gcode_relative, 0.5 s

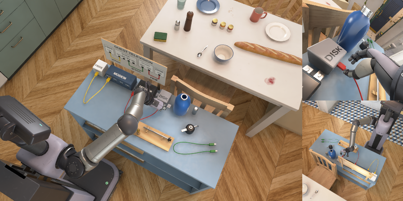R 589 -308 64, 26 0 -97, 1 -100 0, 26, tips 12 20 104, 20 58 105, 5 59 105, -8 34 55. Base. Camera 56 -512 1352, 38 19 -91, 47 -88 1

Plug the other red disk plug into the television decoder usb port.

G91 G1 X-5.1 Y1.5 Z4.8 A-0.1 B-4.5 C0.0 S26.4
